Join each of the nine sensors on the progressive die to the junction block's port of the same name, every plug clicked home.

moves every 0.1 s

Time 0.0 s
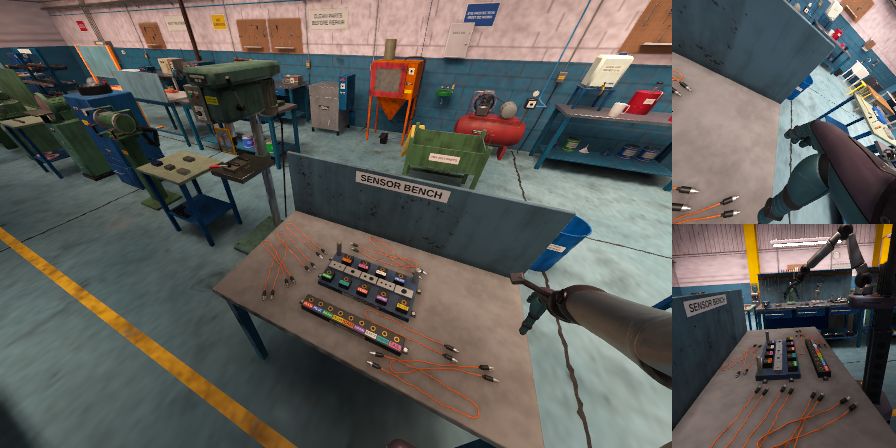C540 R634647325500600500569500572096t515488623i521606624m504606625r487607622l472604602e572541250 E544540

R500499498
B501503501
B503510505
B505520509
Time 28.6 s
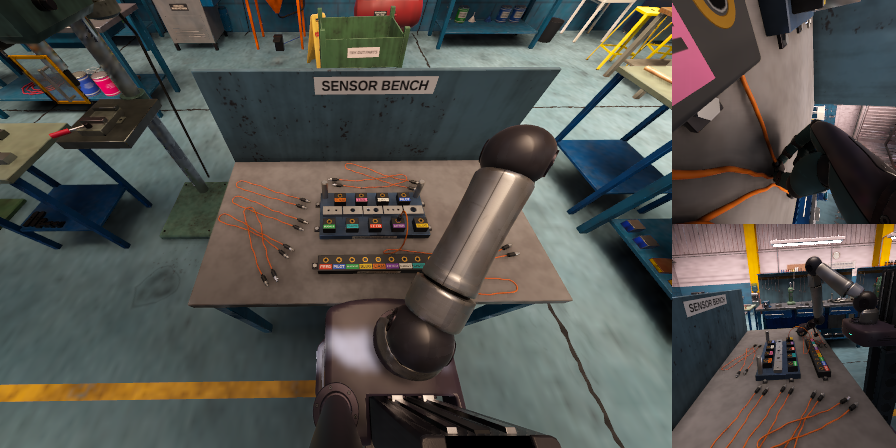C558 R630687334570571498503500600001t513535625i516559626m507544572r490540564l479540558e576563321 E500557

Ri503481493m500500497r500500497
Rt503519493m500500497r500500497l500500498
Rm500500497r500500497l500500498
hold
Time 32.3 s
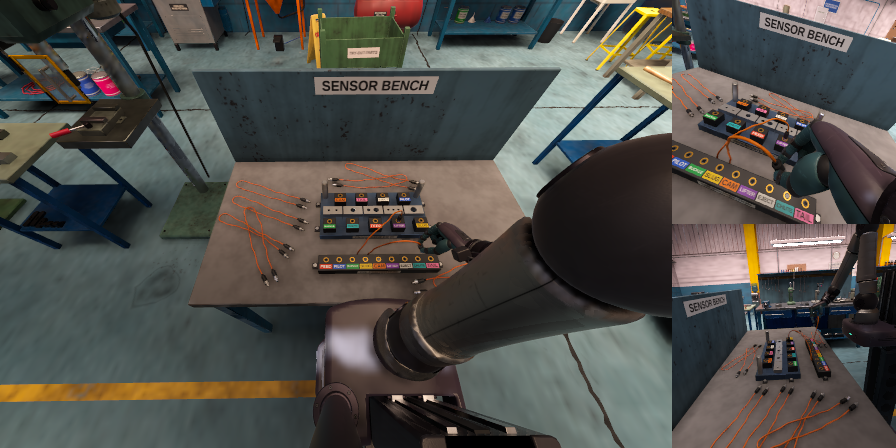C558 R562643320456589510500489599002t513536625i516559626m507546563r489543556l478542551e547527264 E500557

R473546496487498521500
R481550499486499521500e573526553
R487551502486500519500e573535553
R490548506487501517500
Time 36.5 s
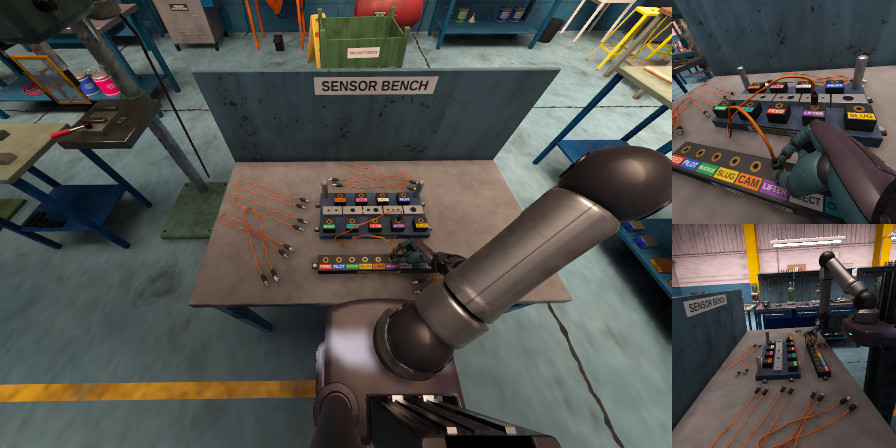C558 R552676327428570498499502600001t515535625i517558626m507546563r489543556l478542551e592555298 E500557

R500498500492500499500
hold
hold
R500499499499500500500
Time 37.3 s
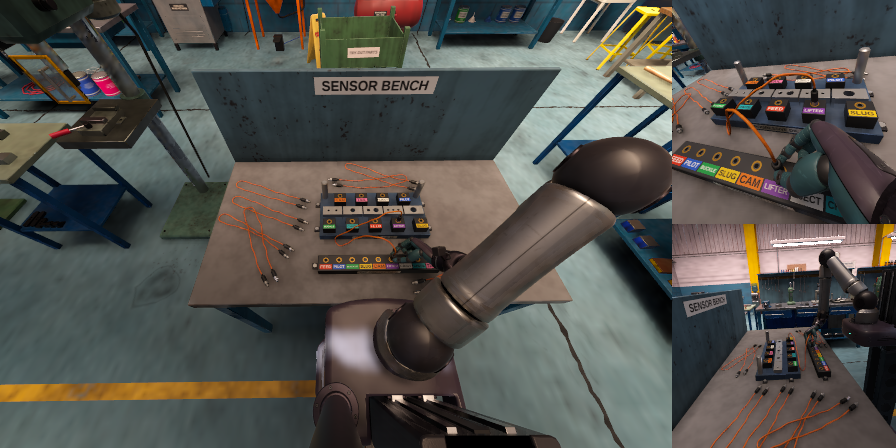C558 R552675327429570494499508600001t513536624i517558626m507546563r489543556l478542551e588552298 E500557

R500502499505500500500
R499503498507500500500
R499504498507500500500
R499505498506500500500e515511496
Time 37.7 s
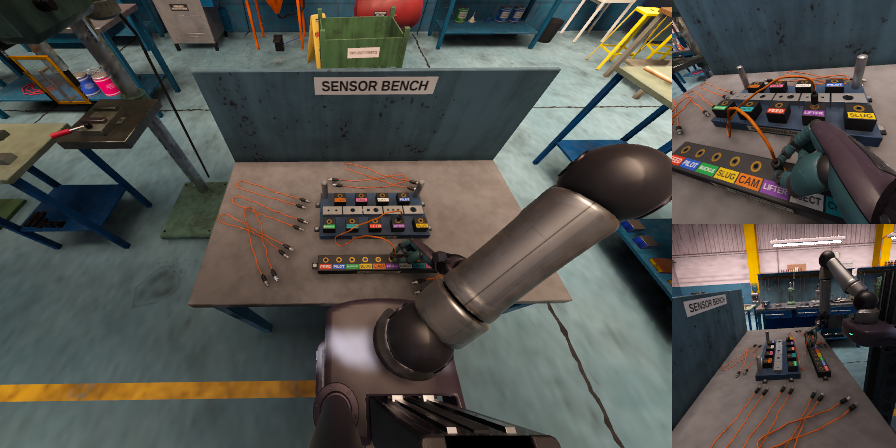C558 R552676327429570499499501600001t514536625i517558626m507546563r489543556l478542551e591554298 E500557

R499505499505500500500
R499505499
hold
hold
hold
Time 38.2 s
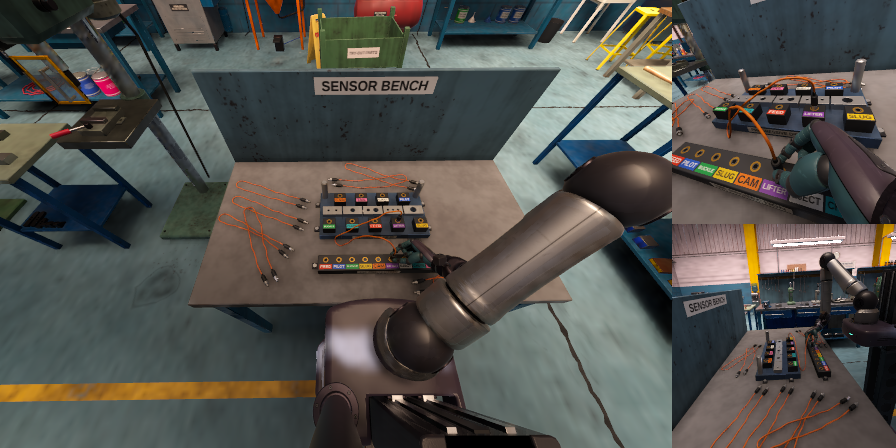C558 R552676327428570501499498600001t515536624i517558626m507546563r489543556l478542551e594556297 E500557

R499503500496500500500
R499501500493500499500t500529487
R499500501491500499500
R500499500492500499500
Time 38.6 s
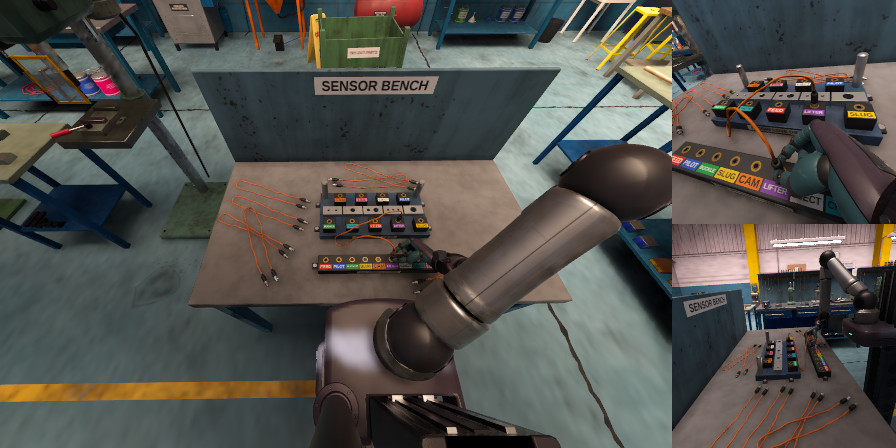C558 R552676327429570496499505600001t513536624i517558626m507546563r489543556l478542551e591554297 E500557

hold
hold
hold
hold
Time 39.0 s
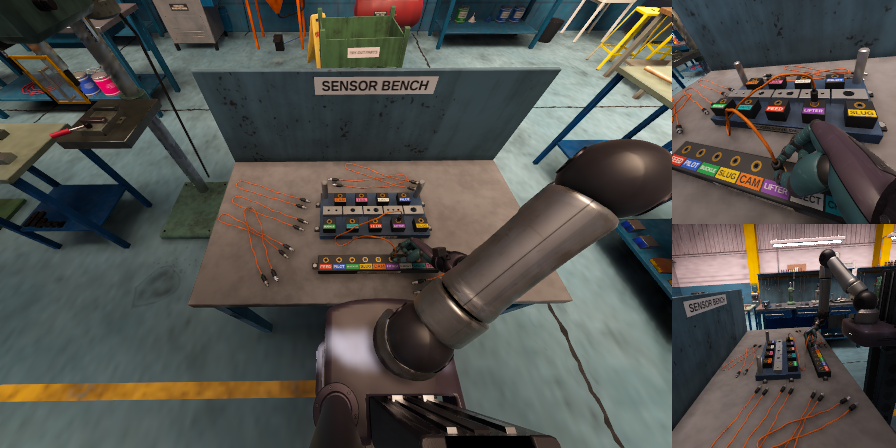C558 R552675327429570494499508600001t513536624i517558626m507546563r489543556l478542551e589552298 E500557

Rt502522492i503477490
Rt500508498i500492498
Rt500499500i501501500
Rt500497500i501503500
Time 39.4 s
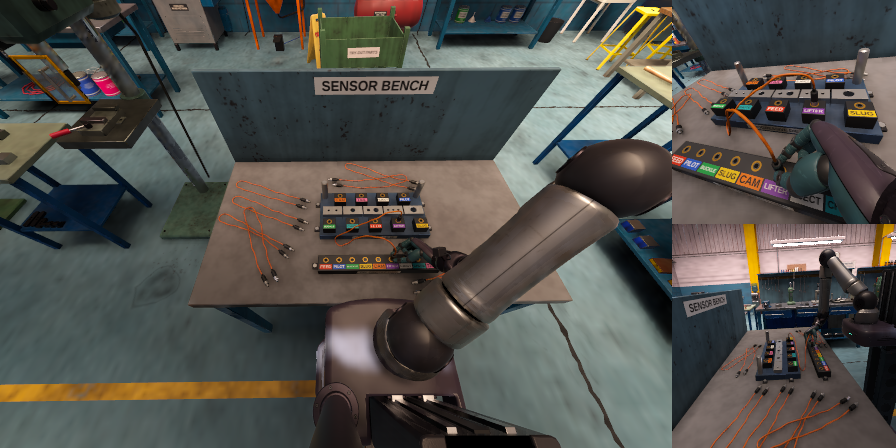C558 R552675327429570494499508600003t513534625i517560626m507546563r489543556l478542551e589552298 E500557

Rt500495500i500505500
Rt501493499i499506499m500499505r500498504l501498503
Rt502496500i499504499m500498507l500499503
Rt502498500m500497505r500498507l500499504
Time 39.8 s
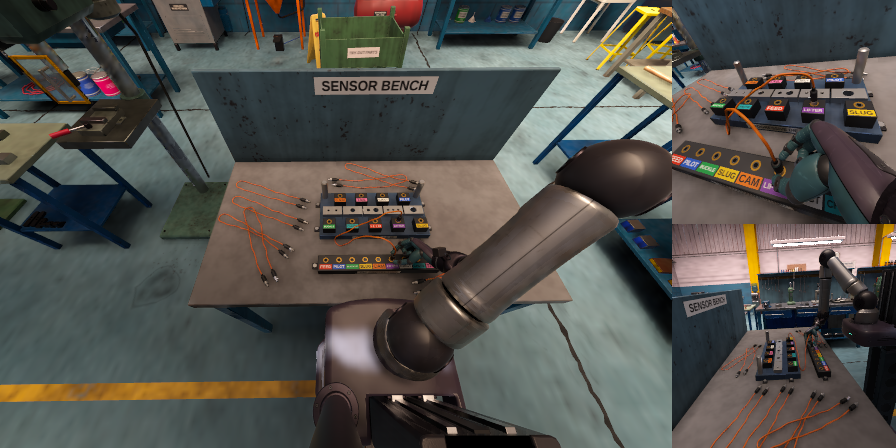C558 R553676327429570494499508600011t514528624i516566625m507544568r490541559l478541554e589552298 E500557

R500498500i499500500m500500502r500500504
R505491500m500500502r500500502l501498504
R511481502r500500502
R515466504503500496500m499500502l501499503
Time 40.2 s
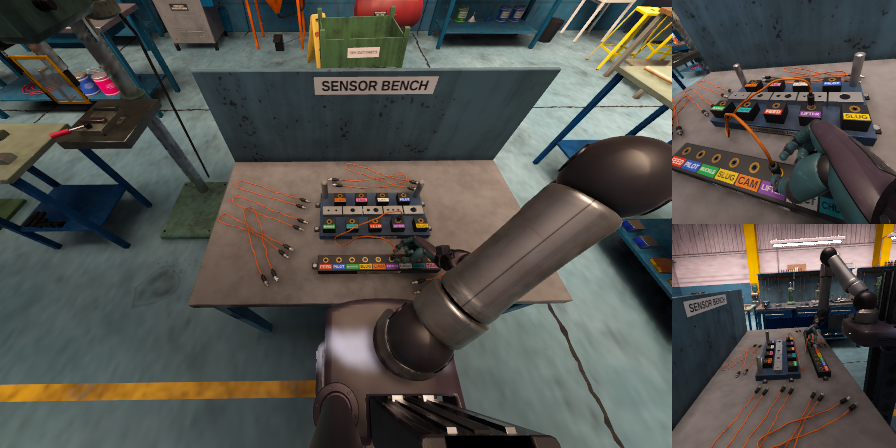C558 R554673327429570494499508600011t514528624i515566625m507543570r490541563l478539558e587550296 E500557

R514454506506501491500i500499500m499500502r500500502
R511445508510502485500m500500502r500500502
R507439509512504482500m500500502
R504437512512505481500m500500502
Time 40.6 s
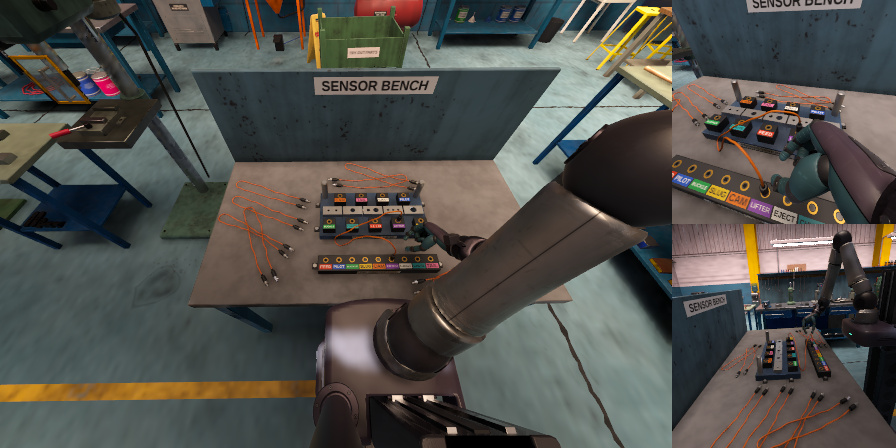C558 R559654331442581504503497600011t514528624i515565625m506543573r490541565l478539559e570535284 E500557

R503436514512505480500r500499501
R504439521511506480500
R506443529510507480500
R510453541509507480500
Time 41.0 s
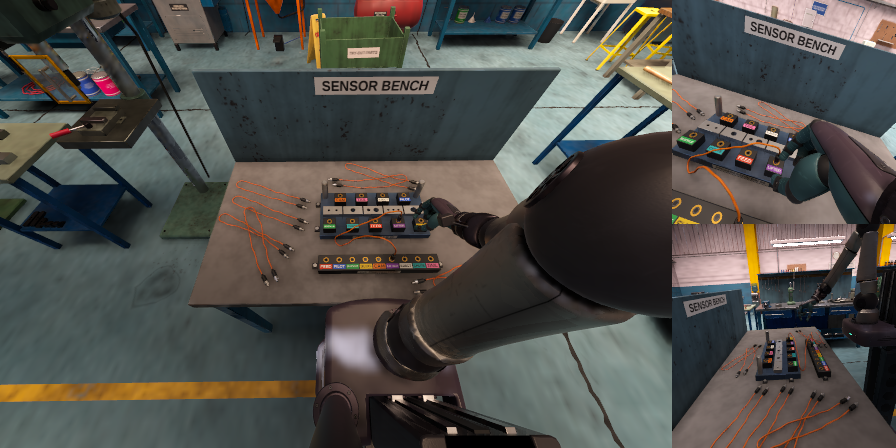C558 R562635340463591518507483598011t514528624i515565625m506543574r490540566l479539559e545526265 E500557

R513464551508508479500
R516478559507509479500
R517488562505509479500
R517496560503509480500
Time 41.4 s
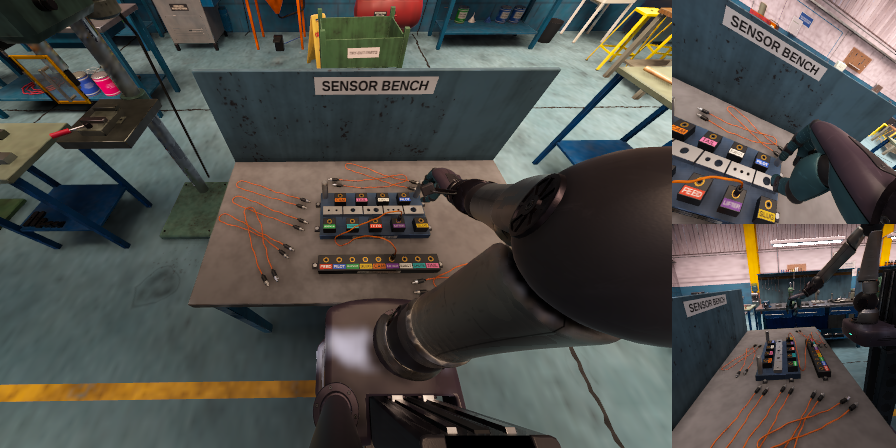C558 R567627357485595527511475596011t514528624i515565625m506543574r490540566l479539559e541526261 E500557

R516499557502509482500
R514501551500508484500
R512501544498507486500
R510502538497506488500
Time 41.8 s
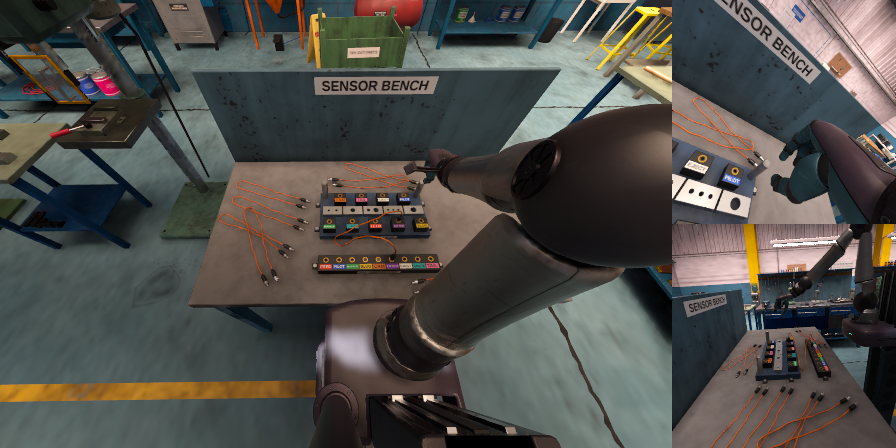C558 R573627376509596527515472595011t514528624i515565625m506543574r490540566l479539559e546527271 E500557

R510502535497506489500
R510503537497506488500
R511504540496506487500
R511505543496506486500
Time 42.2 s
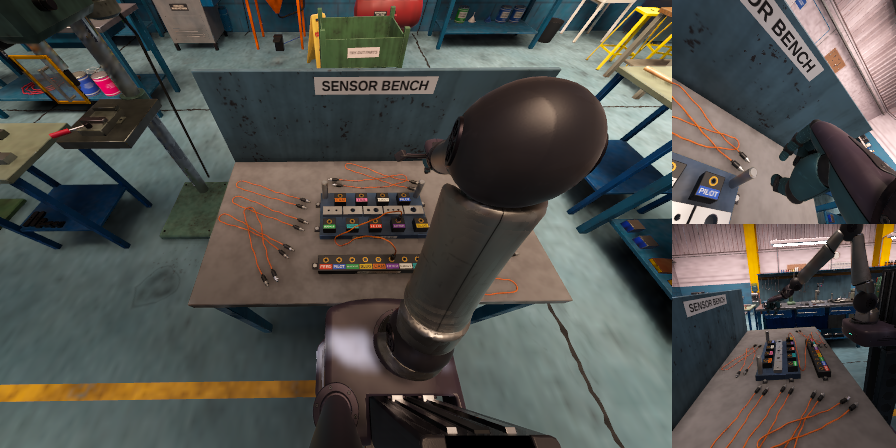C558 R577629389523595522518474595011t514528624i515565625m506543574r490540566l479539559e539530285 E500557

R512515546494507485500
R513528548492508483500
R510543544490508482500
R508554536488508481500
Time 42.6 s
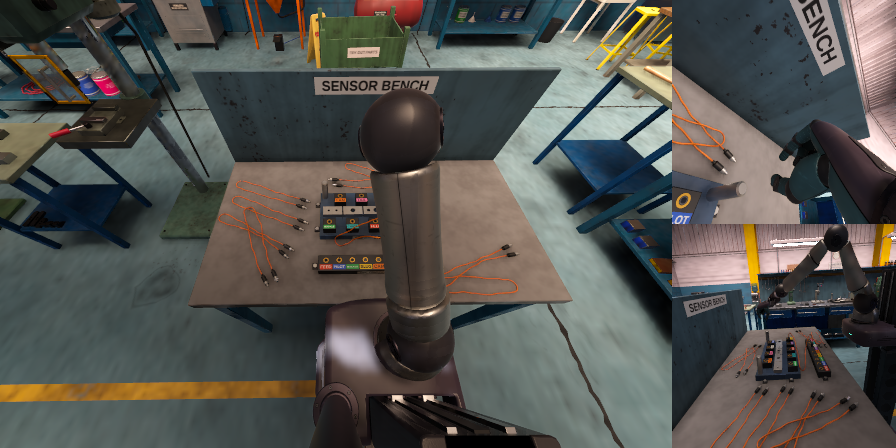C558 R582638404542590509522480595011t514528624i515565625m506543574r490540566l479539559e522543307 E500557

R505562527487508481500e440582561
R504565521486507482500e448587553
R503567517485506483500e461587545
R504565515484506484500
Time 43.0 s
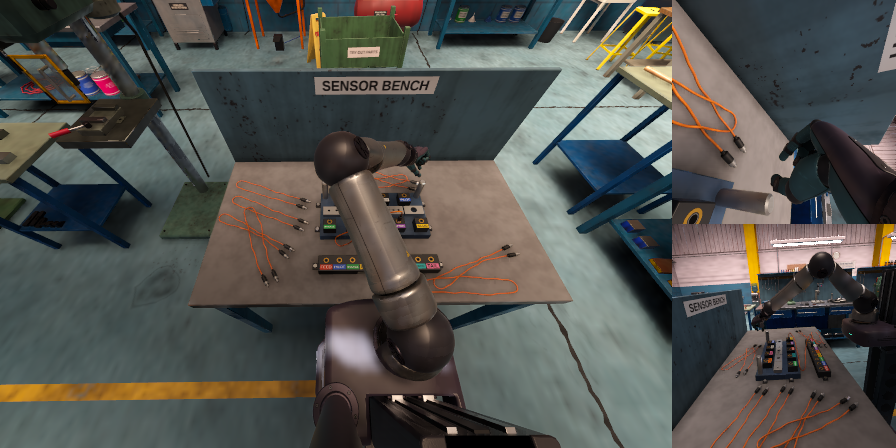C558 R584659411559580491527491596011t514528624i515565625m506543574r490540566l479539559e505570326 E500557

R504558511486505486500
R503550509489503489500
R502538505494502493500
R502529502497501497500
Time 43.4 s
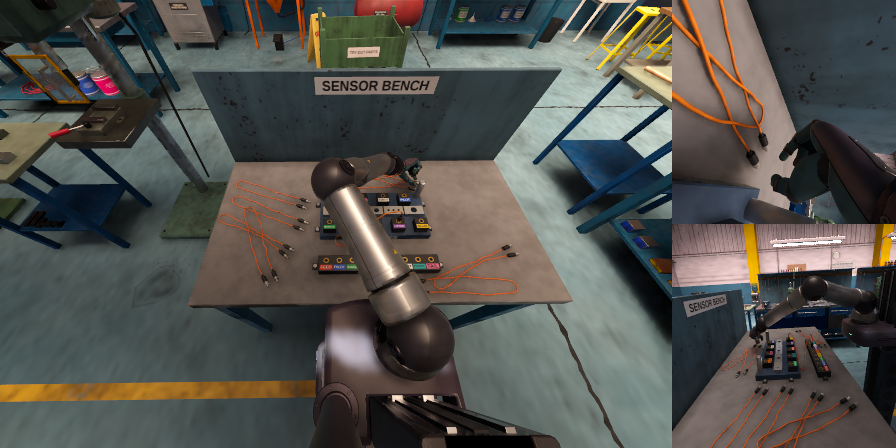C558 R585675414568570479530500595011t514528624i515565625m506543574r490540566l479539559e501591334 E500557

R502518500
hold
hold
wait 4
R502499499
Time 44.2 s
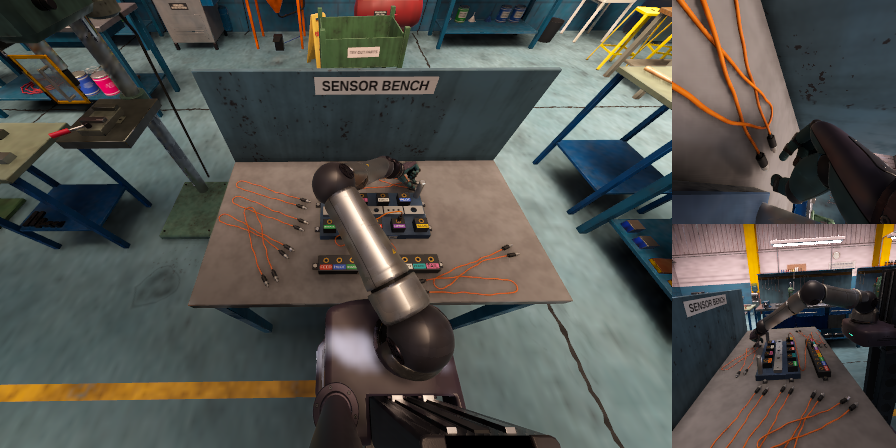C558 R585679414568570478530500595011t514528624i515565625m506543574r490540566l479539559e501595335 E500557

hold
hold
hold
R498503500
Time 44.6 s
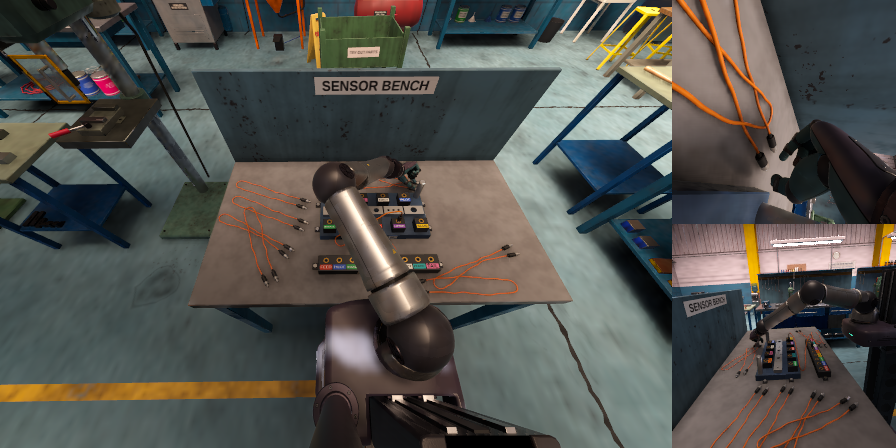C558 R585679414568570478530500595011t514528624i515565625m506543574r490540566l479539559e501595335 E500557

R494507501
R492511502
R492512502
R496513500
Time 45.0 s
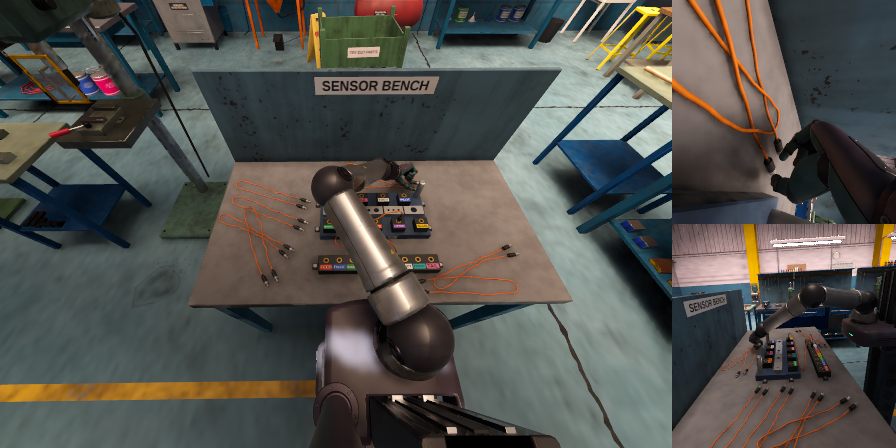C558 R583682415568570478530500595011t514528624i515565625m506543574r490540566l479539559e500598335 E500557

R500514499
R505513497500500501500
R509510497
R511505496
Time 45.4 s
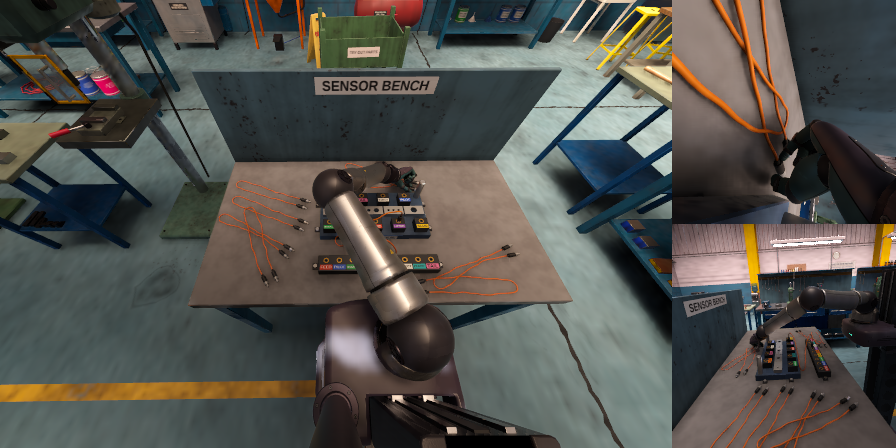C558 R584687414568570478530500595011t514528624i515565625m506543574r490540566l479539559e500601336 E500557

R510503496
R507500497
hold
hold
